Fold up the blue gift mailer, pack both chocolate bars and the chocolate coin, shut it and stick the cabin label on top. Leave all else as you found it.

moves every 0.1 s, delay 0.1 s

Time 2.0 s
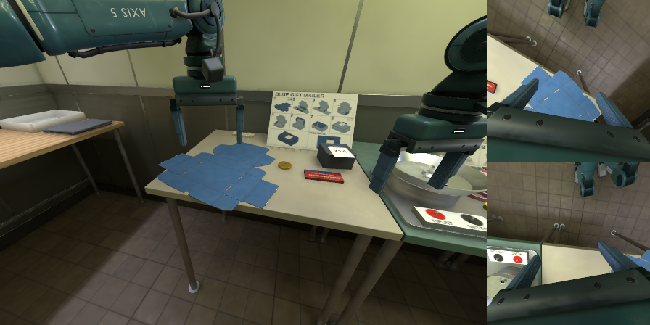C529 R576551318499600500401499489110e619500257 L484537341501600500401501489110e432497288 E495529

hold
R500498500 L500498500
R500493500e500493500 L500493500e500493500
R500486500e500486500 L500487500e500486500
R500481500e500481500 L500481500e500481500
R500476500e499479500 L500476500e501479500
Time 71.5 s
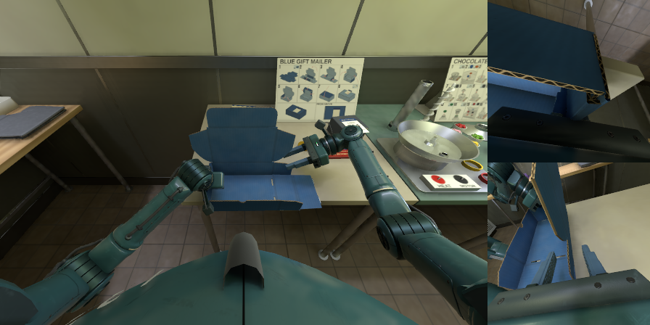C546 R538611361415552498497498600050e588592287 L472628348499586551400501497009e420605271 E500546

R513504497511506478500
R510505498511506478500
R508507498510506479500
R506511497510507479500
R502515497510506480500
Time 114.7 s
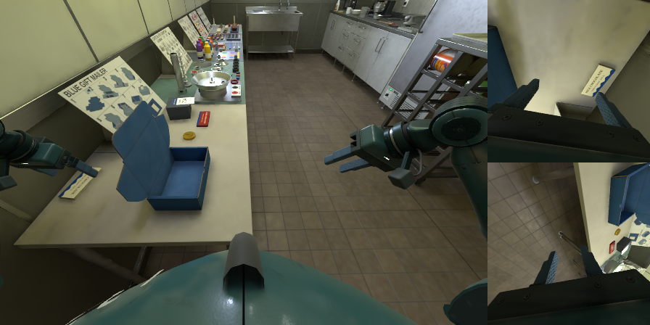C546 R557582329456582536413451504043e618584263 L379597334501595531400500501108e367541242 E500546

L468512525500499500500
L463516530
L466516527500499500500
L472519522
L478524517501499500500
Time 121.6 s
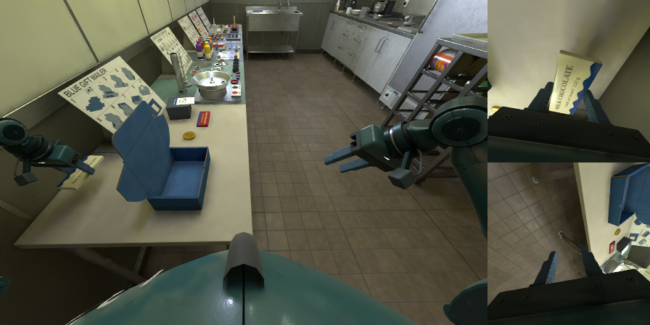C546 R557582329456582536413451504043e618584263 L372606344500595531400500500058e369547250 E500546

L546472474
L529483483
L510495494
L501500500
hold
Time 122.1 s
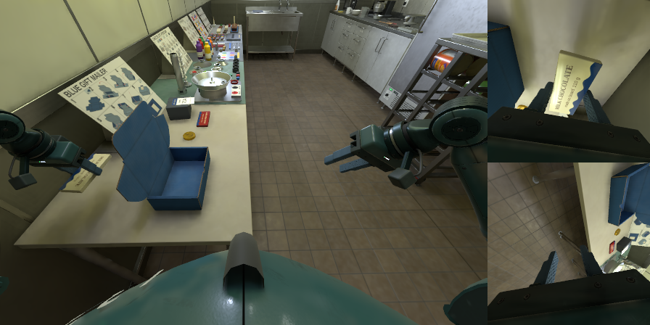C546 R557582329456582536413451504043e618584263 L387597335500595531400500500058e368543245 E500546

hold
B500499501
B501497504
B501495507
B502492510
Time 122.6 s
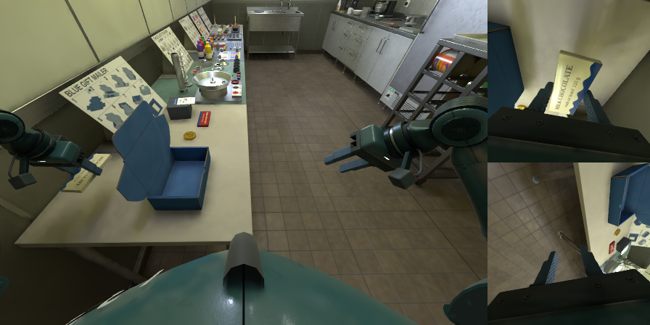C546 R557582329456582536413451504043e618584263 L387597336501595531400501500058e368543246 E500546

B502490513
B503488516
B503487519
B503485521
B504482524
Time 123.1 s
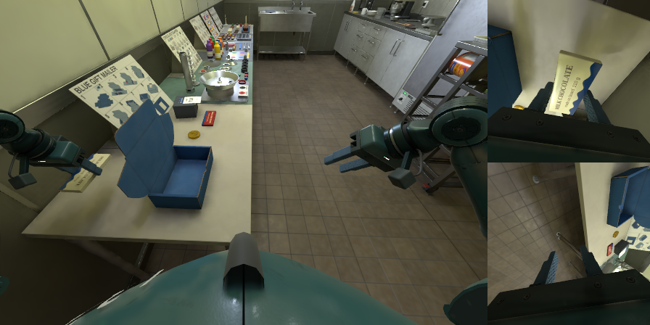C546 R557582329456582536413451504043e618584263 L387597336501595531400501500058e368543246 E500546

B505480527
B505478529
B505477531
B506475534
B507474536
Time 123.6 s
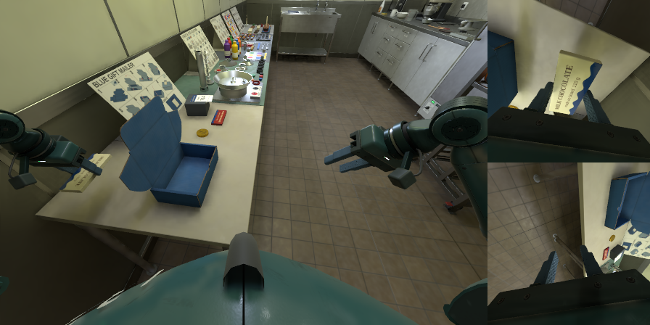C546 R557582329456582536413451504043e618584263 L387597336501595531400501500058e368543246 E500546

B507472539
B508470541
B508469542
B508468544
B508466547
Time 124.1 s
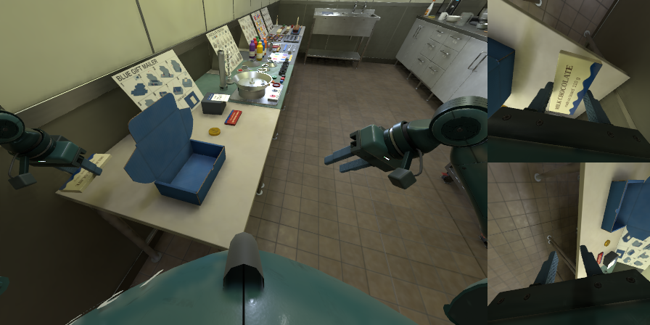C546 R557582329456582536413451504043e618584263 L387597336501595531400501500058e368543245 E500546

B509465547
B509464548
B510463551
B510462552
B510461553
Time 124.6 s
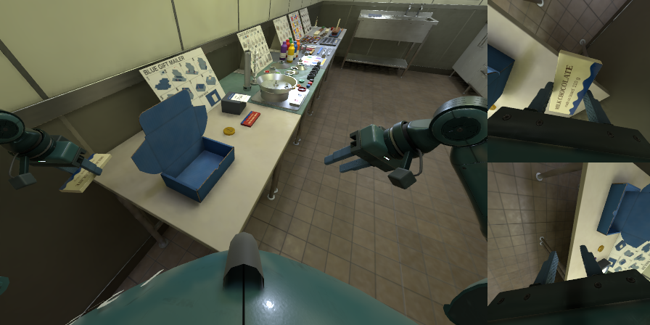C546 R557582329456582536413451504043e618584263 L387597336501595531400501500058e368543246 E500546

B510461553
B511461554
B511460555
B511460555
B510459556
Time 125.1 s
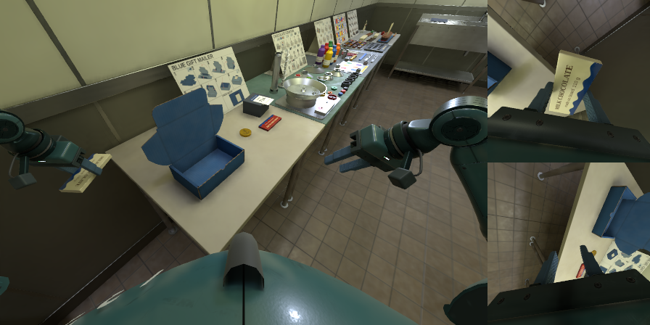C546 R557582329456582536413451504043e618584263 L387597336501595531400501500058e367543246 E500546

B510459556
B511460555
B511460555
B511460555
B510460555
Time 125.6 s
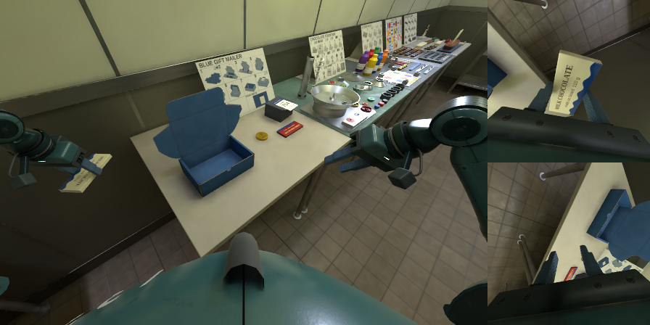C546 R557582329456582536413451504043e618584263 L387597336501595531400501500058e368543245 E500546

B510460554
B510461553
B510462552
B510463551
B510464549
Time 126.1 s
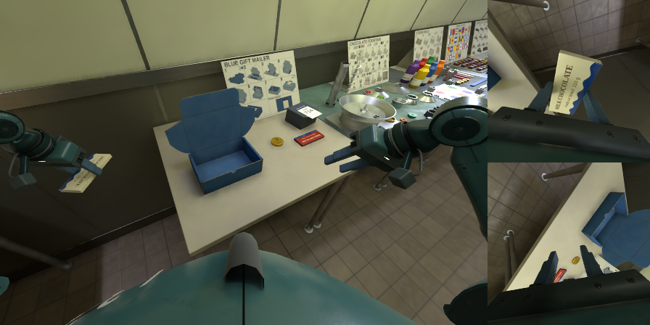C546 R557582329456582536413451504043e618584263 L387597336501595531400501500058e368543246 E500546

B509465548
B508466546
B508467545
B508468543
B508470541
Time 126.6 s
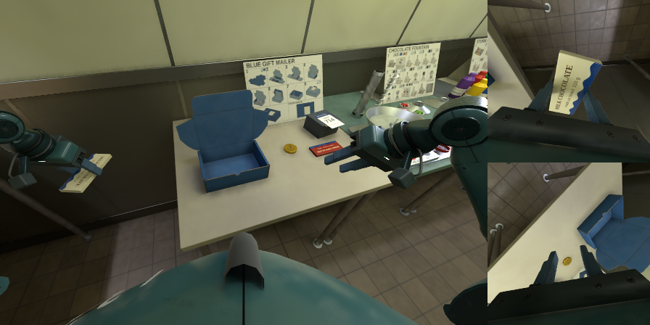C546 R557582329456582536413451504043e618584263 L387597336501595531400501500058e367543246 E500546

B507472539
B507474537
B506475534
B506476531
B505478530
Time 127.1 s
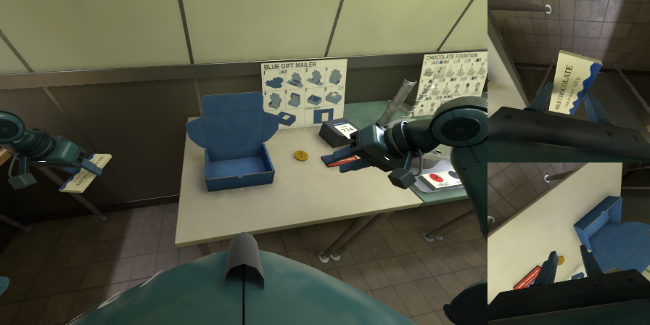C546 R557582329456582536413451504043e618584263 L387597336501595531400501500058e368543246 E500546

B505480527
B504482524
B503484522
B503487519
B503488516
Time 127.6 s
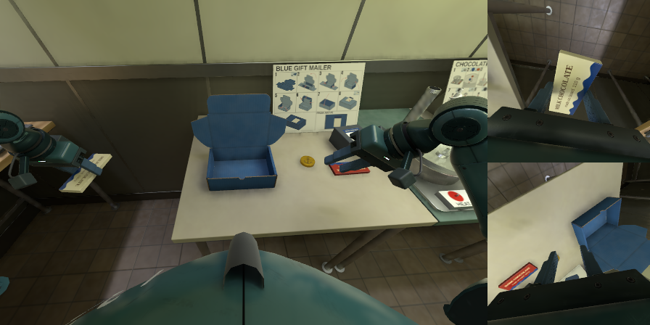C546 R557582329456582536413451504043e617584263 L387597336501595531400501500058e367543246 E500546

B502490513
B502492511
B501495507
B501497504
hold
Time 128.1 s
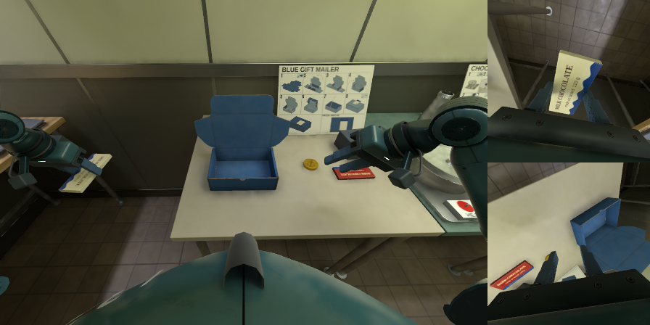C546 R557582329456582536413451504043e618584263 L387597336501595531400501500058e368543245 E500546

hold
L503500500500502500500
L519501503501511501500
L537501506502521502500
L546502508502525502500
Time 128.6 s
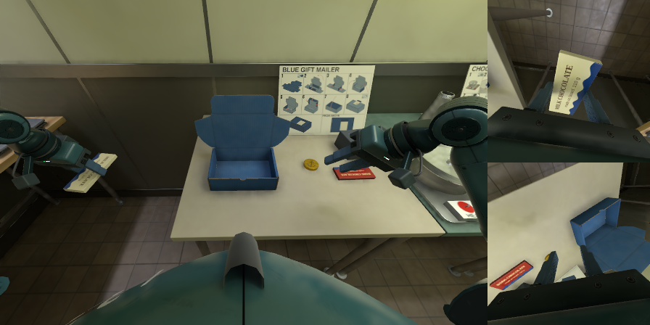C546 R557582329456582536413451504043e618584263 L395597337504595532401499515058e368545248 E500546

L547502508502526502500
L547502508503526502500
L546501508503526502500
L546501508502526502500
R502501502500498499505 L546502508502526502500
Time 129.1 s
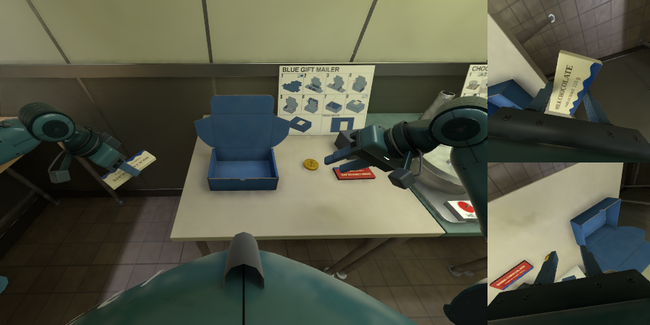C546 R557582329456582536413451504043e618584263 L420598342516594531420493560058e372553260 E500546

R509505510501489496500 L546503507502526502500
R517509518501480493508 L546502508503526502500e516511529
R521511522502476491500 L546502508503526502500e518509530
R521512522502475490503 L546502508502526502500
R521511522502474490500 L547502508502526502500
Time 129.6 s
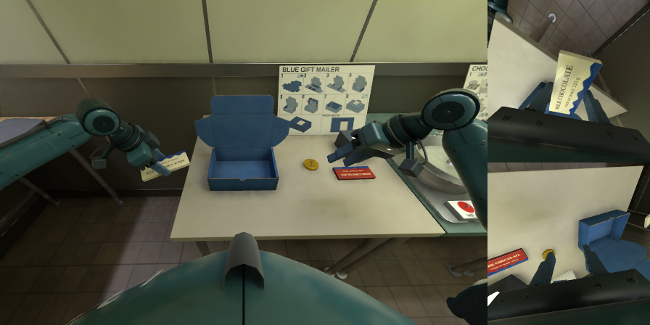C546 R566587338457587523411463472056e618580269 L445600346525593525458488590058e381559277 E500546

R521511522502474490504e501481519 L547501508502525501500
R522511522503475490500e500481519 L551502508502522501500
R523511522503475490503e497485519 L556501508502519501500
R522512520502474490500e497483519 L559501506502513501500
R523512519502474489504e496483518 L559500506501506500500
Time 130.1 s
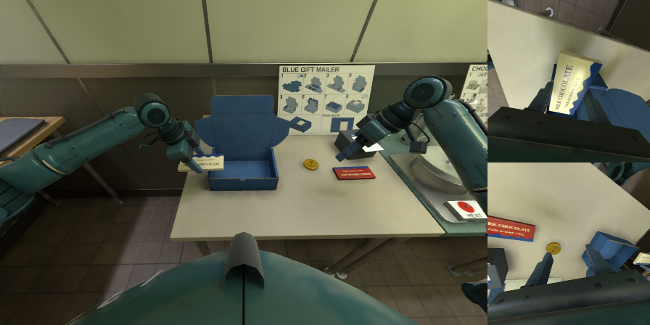C546 R577593350466594507430479432063e617571280 L473601350531594517495484599058e399563294 E500546

R525511517503475489500e495487516 L555500505500502500500
R525511516503475490504 L551501505500500500497
R527511514502475490500 L543508507499500500500
R528511512502475490503 L533516511497500499500
R529512510503475490500 L517529515494500499500
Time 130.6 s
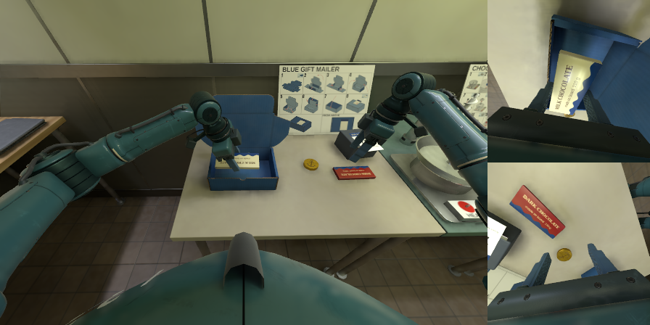C546 R591599358482598498466492406074e613564287 L498604355531594514497486599058e419565305 E500546

R529513509503475490504 L506538516493500499500
R528518508502475490500 L500541512494499500500
R526525507502477491500 L499538506496499500500
R517536505502485494500 L499530502
R508541502501493497500 L499521500
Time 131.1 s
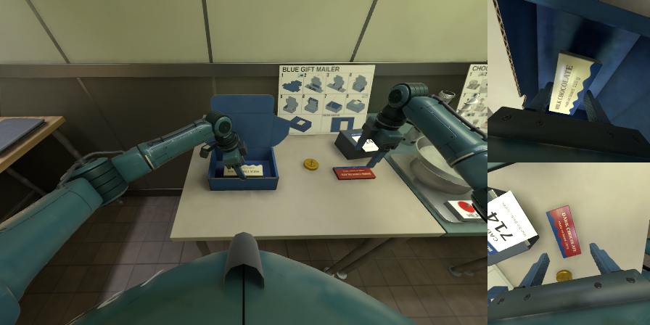C546 R605612363499600498506499400078e612564289 L500624360531595505496496600058e428572305 E500546

R502528500 L499511500500500500500
hold
R500500500
hold
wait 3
L499499500
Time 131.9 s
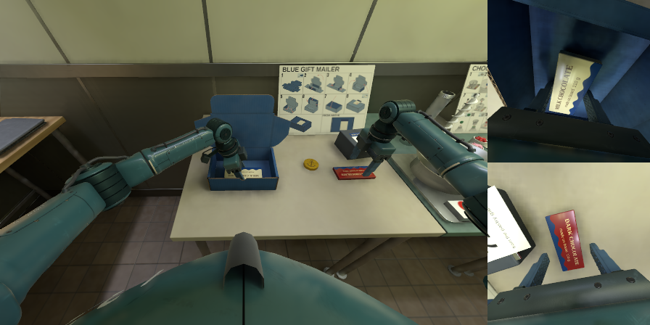C546 R605619363499600499507499400078e611567288 L500626360531595505496496600058e428573304 E500546

hold
L500499500
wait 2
R496514502 L500501500
R493527503 L500503500500500500511
R494528502
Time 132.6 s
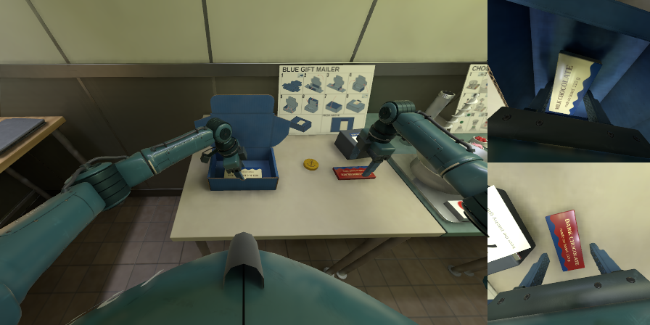C546 R604623363499600499507499400078e610569289 L500627360531595505496496600058e428573304 E500546

R498518501501500500497 L500497500
R500509500 L500475498502500500500e493488504
R500503500500500500497 L500452497504500500500e487479506
R499500500500500500497 L498445490506500500500e481480503
R499499500500500500497 L496452482506497499497e478486499
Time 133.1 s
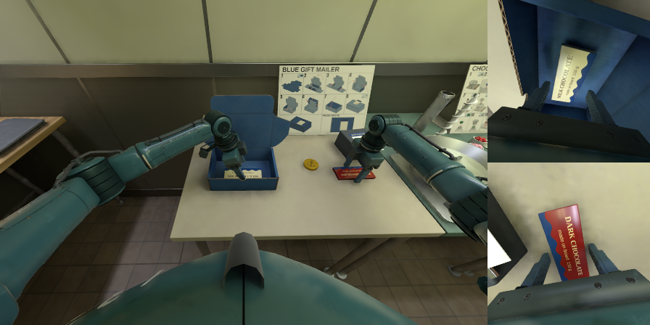C546 R603630363499600499507499400072e608571289 L500614359531595509496492600069e423567306 E500546

R500499500500500500497 L487462479503490496500e471492493
R500499500500500500497 L478473480499483494500
R500500500500500500497 L472482483495478492500
R500500500500500500497 L471487486493477491497
R500500500500500500497 L470490487493476491500
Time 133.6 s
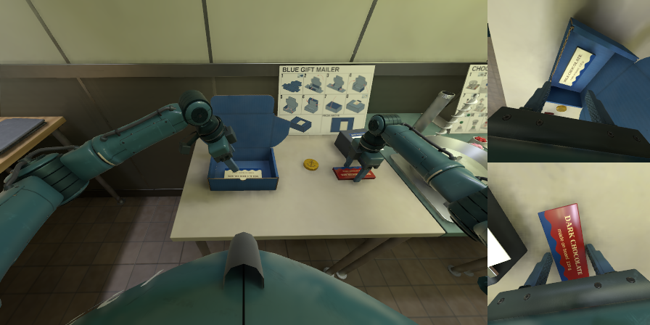C546 R603630363499600499508499400064e609571289 L490597349536591519469493595063e406566299 E500546

R500500500500500500497 L470491488493477491497
R500500500500500500497 L470491488493477491500
R500500500500500500497 L470491488493477491497
R500500500500500500497 L471491488493477492500
R500500500500500500497 L471490487493477492496
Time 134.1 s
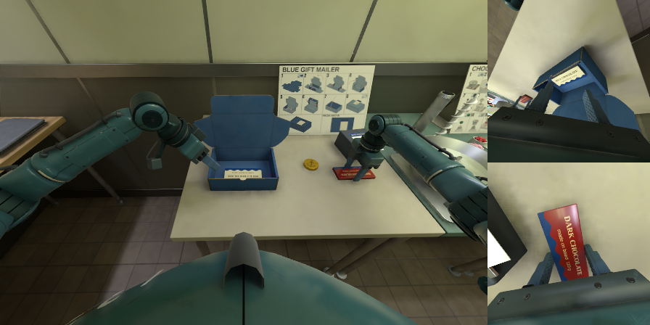C546 R603630363499600499508499400058e609571289 L474592342542587525432512572057e390566285 E500546

L471490487493477491500
R500500500500500500497 L470491488493477491497
R500500500500500500497 L470491488493477491500
R500500500500500500497 L471490488494477492500e476483468
R500500500500500500497 L471490488494476491500
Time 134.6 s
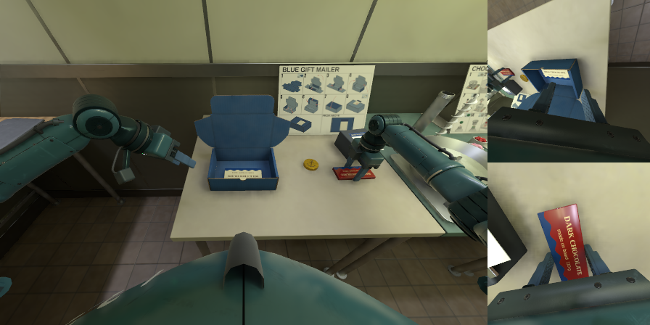C546 R603630363499600499508499400058e609571289 L458586335543584533412532535050e377561269 E500546

L471490488493477491497
R500500500500500500497 L471491488493477491500
L473491488494479492500
L483494492496487495500
hold
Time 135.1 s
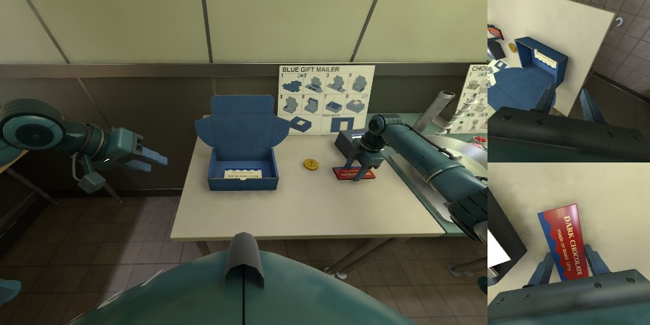C546 R603630363499600499507499400058e609571289 L443581329541581542412547493047e369549252 E500546

hold
L500501501500500500497
hold
R500496500 L500500500
R500475501
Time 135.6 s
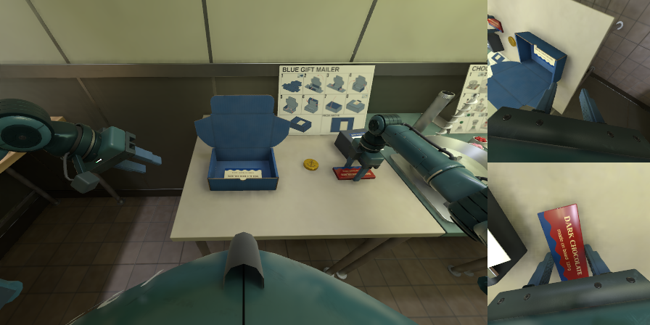C546 R603630363499600499507499400058e609571289 L442581328541581542413548492044e369549251 E500546

R499453501
R497446499
R493453497
R482466494501501500500
R470479490502501500500
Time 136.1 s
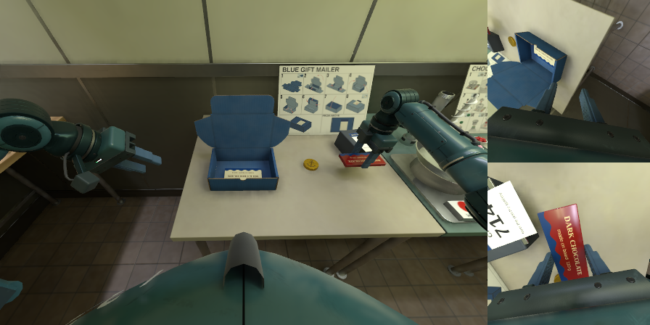C546 R601607363499600500507500400058e612564289 L442581328541581542413548492044e369549251 E500546

R457491487503501500500e503504495
R447496486504501500500
R443499487504501500500
R442499490504501500500
R440500493503500500500
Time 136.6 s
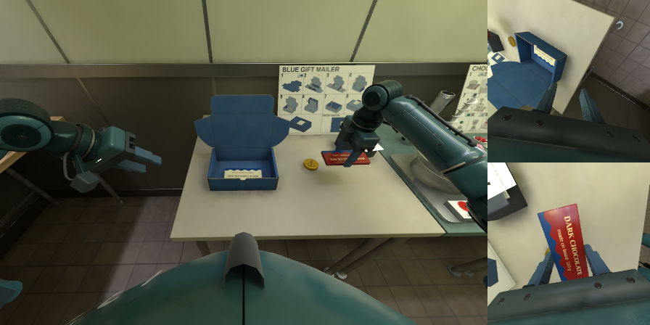C546 R575603356500600507505507400058e610568289 L442581328541581541413548492044e369549251 E500546

R440499495503500500500e481501517
R441498495504501500500e480498518
R442498495504501501500
R441499495504501501500e471500520
R442499497503501500500e469496521
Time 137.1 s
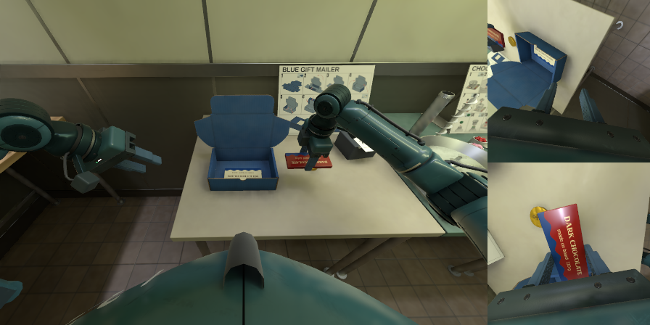C546 R543603352500599514504514401058e597569299 L442581328541581542413548492044e369549251 E500546

R442498499502500500500e462497522
R441499500501500500500
R441499501
R443500503
R451503504
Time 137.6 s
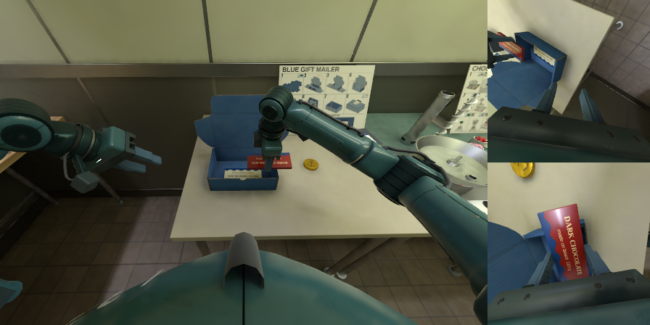C546 R512602352501599516503516401058e573568309 L442581328541581542413548492044e369549251 E500546

R460509507499500500500
R474521513496500501500
R487532517494500501500
R496538514493500500500
R499538509494499500500
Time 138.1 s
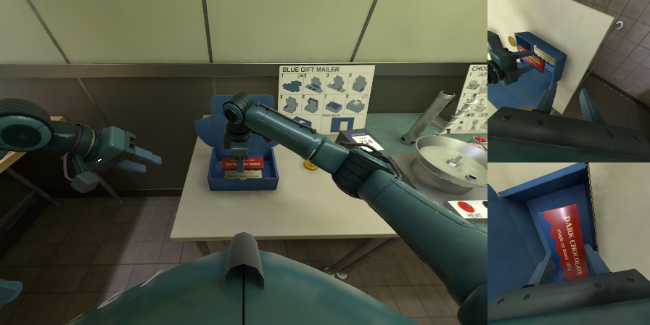C546 R496612357501600510503510400058e556569310 L442581328541581542413548492044e369549251 E500546

R500531505
R501522502499500501500
R501512500
hold
hold
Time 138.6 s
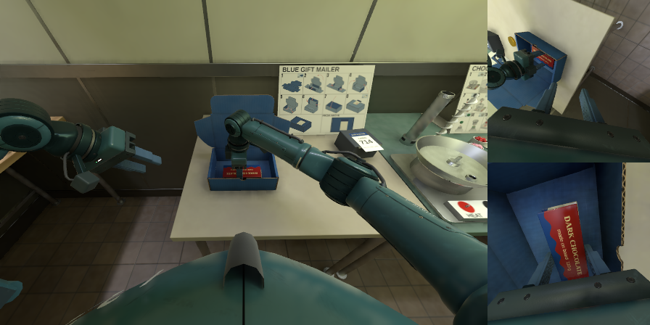C546 R496625359500600505503505400058e554572308 L442581328541581542413548492044e369549251 E500546

R501500500500500500511
hold
hold
hold
R500496500
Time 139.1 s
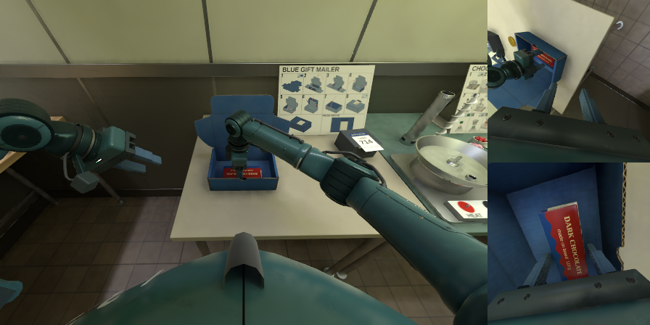C546 R496625359500600505503505400069e554572308 L442581328541581542413548492044e369549251 E500546

R500476498503500500500
R501455494506500500500
R504451487507500500500
R510459483507500500500e523491503
R522474486505500499500e529495500
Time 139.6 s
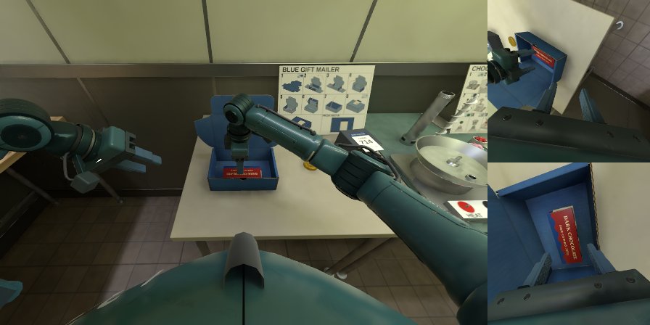C546 R498606354500599515503515401069e562568310 L442581328541581542413548492044e369549251 E500546

R534486490
R547496494500500500500
R555499496
R559501498499501500500
R559501499498503500503
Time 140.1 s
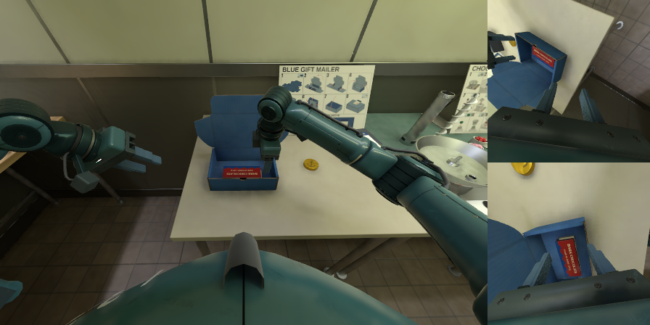C546 R523602351500599517503517401069e585569305 L442581328541581542413548492044e369549251 E500546

R559502501497505500500
R559502504496507500503
R558503505495509501500
R557503507495510501500
R552503510495510500500
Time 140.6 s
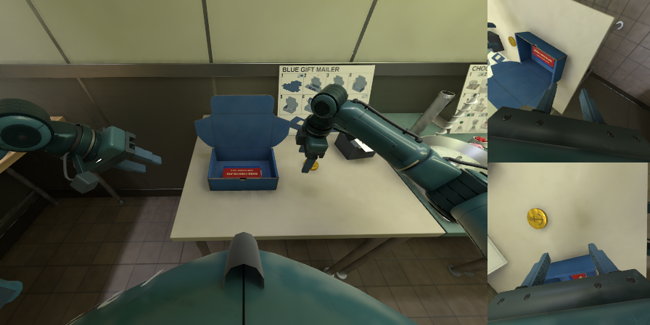C546 R555603354500600510489510401073e604567295 L442581328541581542413548492044e369549251 E500546

R544502516495510500504
R530502526495510501500
R516504535496510501500
R504510537497508500500
R498518532497506499500
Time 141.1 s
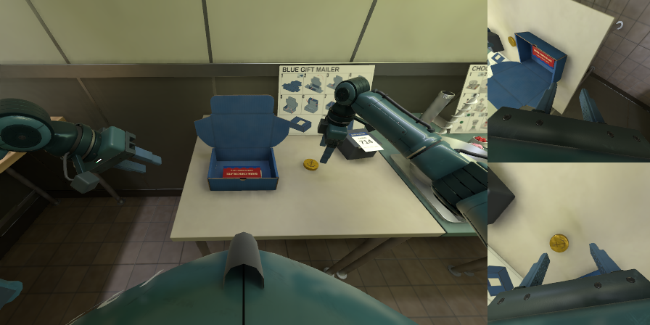C546 R569606368500600501472501404077e599564300 L442581328541581542413548492044e369549251 E500546

R496530520
R497537509500501500500
R499527502
hold
R499501500
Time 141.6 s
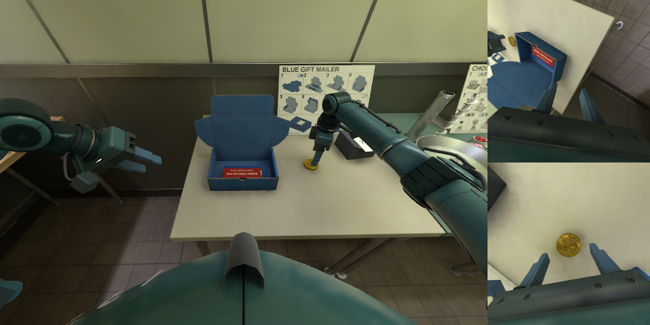C546 R568619374500600499469499405077e592567303 L442581328541581542413548492044e369549251 E500546

hold
hold
hold
R501515500
R502529501
R501528501
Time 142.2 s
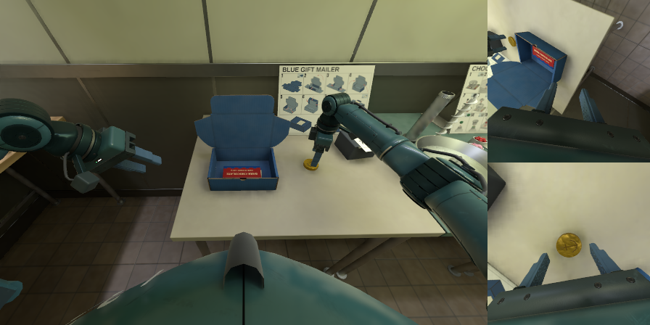C546 R568623374500600499469499405077e591569302 L442581328541581542413548492044e369549252 E500546

R501517500
R500508500
hold
hold
R500499500500500500497
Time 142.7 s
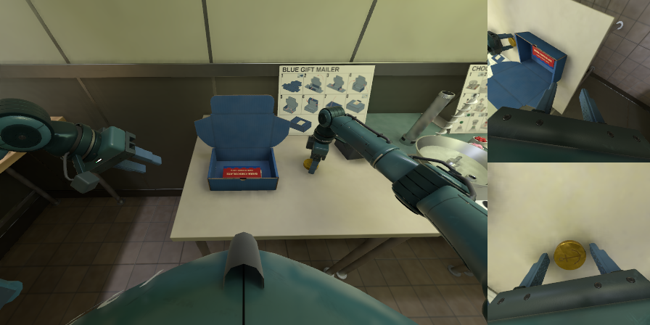C546 R568630374500600499469499405077e590570302 L442581328541581542413548492044e369549251 E500546

hold
R500500500500500500497
R500500500
R500500500500500500497
hold
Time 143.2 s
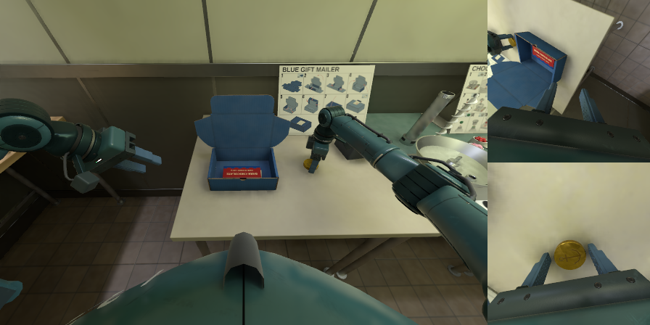C546 R568629374500600499469499405069e590570302 L442581328541581542413548492044e369549251 E500546

R500500500500500500497
hold
R500500500500500500497
hold
R500500500500500500497
